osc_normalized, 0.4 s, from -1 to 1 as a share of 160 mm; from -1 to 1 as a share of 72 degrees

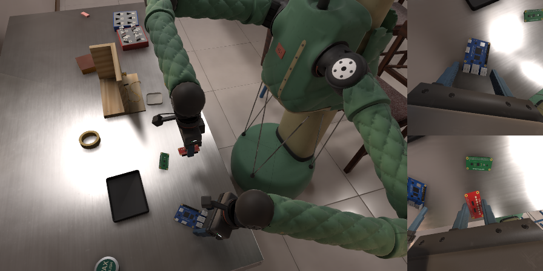R 698 268 84, 0 1 -100, -12 -99 -1, 29. L 737 472 21, 39 -42 -82, -72 -69 0, 72. Camera 893 754 793, -28 -56 -78, -91 41 3

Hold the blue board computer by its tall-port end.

[0.085, 0.212, 0.012, -0.023, -0.006, 0.417, 1.00, -0.002, 0.002, 0.000, 0.000, 0.000, 0.000, -0.31]
